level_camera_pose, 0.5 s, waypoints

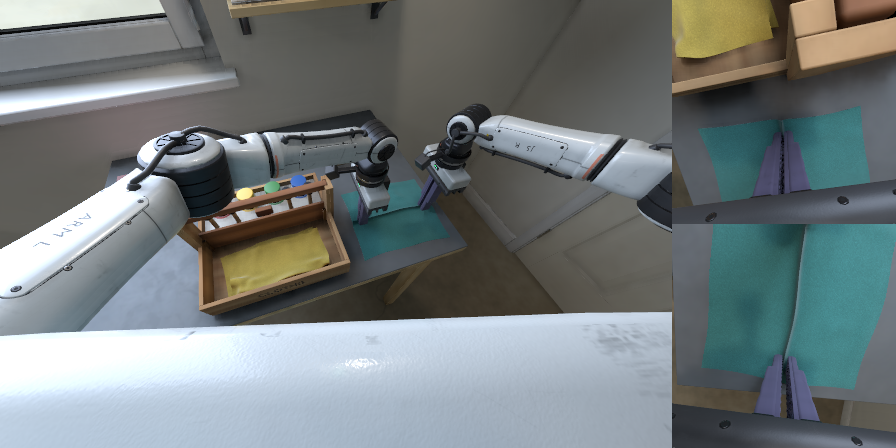R 260 528 400, 0 100 0, -27 0 96, 7. L 75 528 347, 0 100 0, -27 0 96, 2. Base. Head -2 58. Camera 542, 0 85 53, 100 0 0
R565632350500600500473500596007 L519632337500600500473500596002 B500500500 E500500

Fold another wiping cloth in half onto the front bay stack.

R565633350500600500472500596008 L519633337500600500473500596005
